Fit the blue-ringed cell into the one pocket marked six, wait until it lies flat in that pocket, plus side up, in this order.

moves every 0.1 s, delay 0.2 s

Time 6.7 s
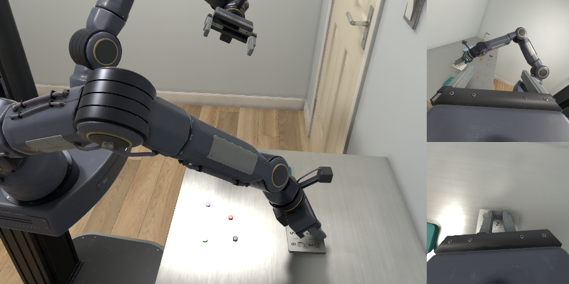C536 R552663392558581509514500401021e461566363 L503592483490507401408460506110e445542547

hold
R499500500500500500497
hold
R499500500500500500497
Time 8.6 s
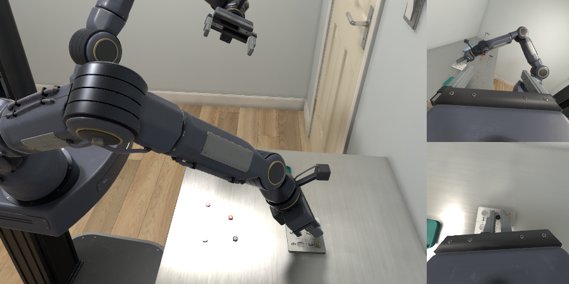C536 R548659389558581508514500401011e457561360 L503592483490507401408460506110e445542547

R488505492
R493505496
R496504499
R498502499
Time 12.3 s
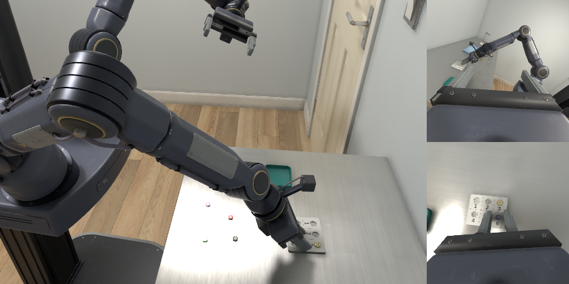C536 R542661385558581508514500401028e455559360 L503592483490507401408460506110e445542547

R489472498500500500507
R483467497
R478468497500500500507
R477474497
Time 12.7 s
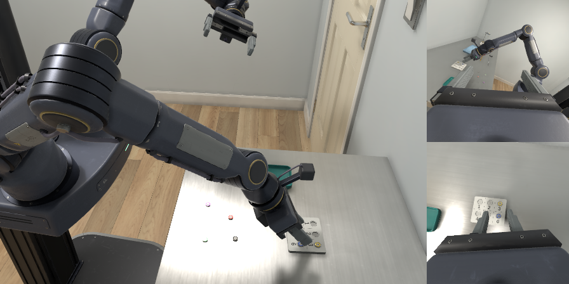C536 R538649384558581508514500401042e447552356 L503592483490507401408460506110e445542547

R482482498500499500506
R488489498
R492494499
hold
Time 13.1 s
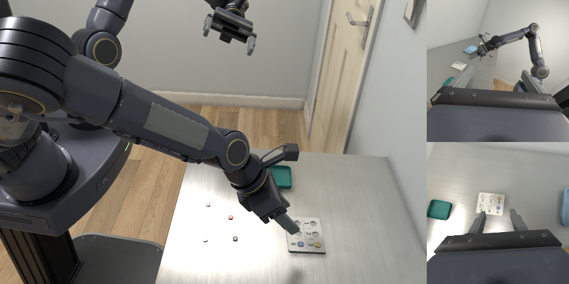C536 R531641383558581509515500401055e439546355 L503592483490507401408460506110e445542547

hold
hold
hold
hold
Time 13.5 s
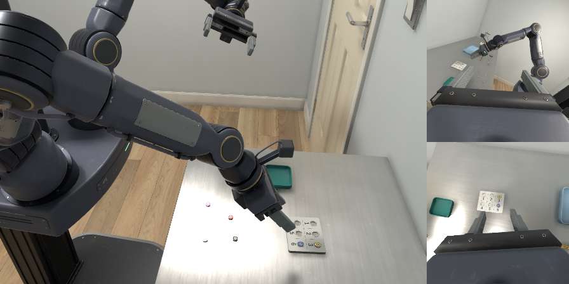C536 R530641383558581509515500401055e438545354 L503592483490507401408460506110e445542547

hold
hold
hold
hold
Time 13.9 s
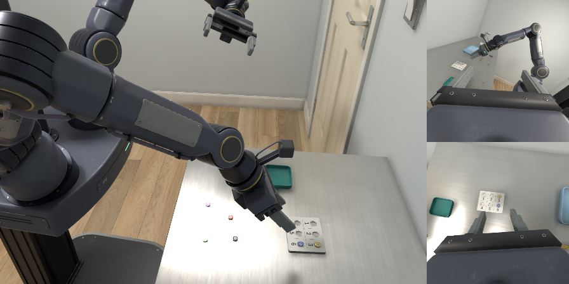C536 R530641383558581509515500401055e438545354 L503592483490507401408460506110e445542547

hold
hold
hold
hold
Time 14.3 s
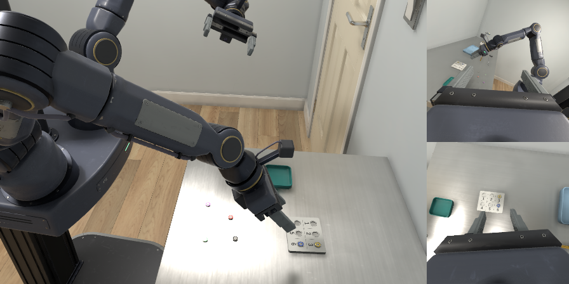C536 R530641383558581509515500401055e438545354 L503592483490507401408460506110e445542547

hold
hold
hold
hold
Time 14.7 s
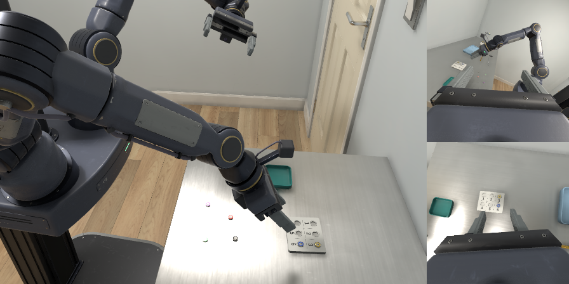C536 R530641383558581509515500401055e438545354 L503592483490507401408460506110e445542547

hold
hold
hold
hold
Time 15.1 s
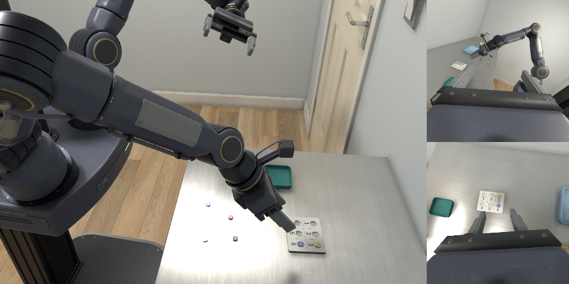C536 R530641383558581509515500401055e438545354 L503592483490507401408460506110e445542547

hold
hold
hold
hold
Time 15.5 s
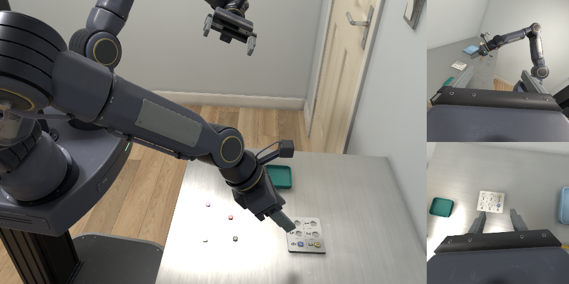C536 R530641383558581509515500401055e438545354 L503592483490507401408460506110e445542547

hold
hold
hold
hold
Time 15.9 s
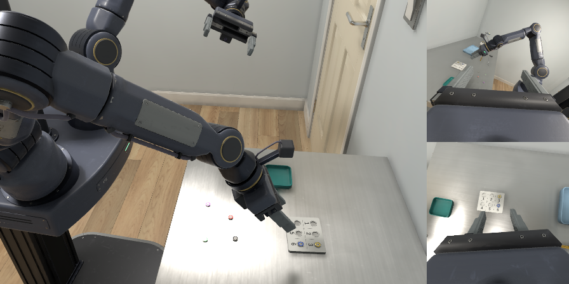C536 R530641383558581509515500401055e438545354 L503592483490507401408460506110e445542547

done
